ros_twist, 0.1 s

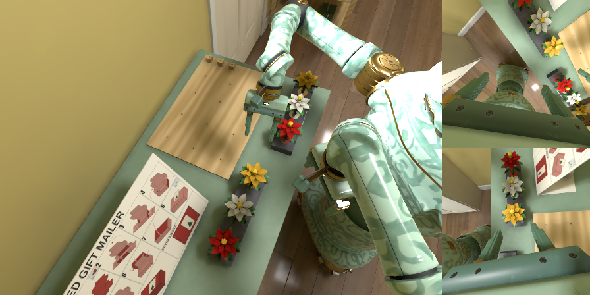R 480 -189 983, 25 43 -87, 86 -50 0, 60. L 411 28 1071, 0 0 -100, 0 -100 0, 110. Base. Camera 658 184 1696, -7 -45 -89, -97 24 -4

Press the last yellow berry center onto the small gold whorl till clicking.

right_twist: {linear: {x: 0.000, y: 0.000, z: 0.000}, angular: {x: 0.00, y: 0.00, z: 0.00}}
right_gripper: {position: 0.060}
left_twist: {linear: {x: 0.000, y: 0.000, z: 0.000}, angular: {x: 0.00, y: 0.00, z: 0.00}}
left_gripper: {position: 0.110}
cmd_vel: {linear: {x: 0.000, y: 0.000}, angular: {z: 0.00}}
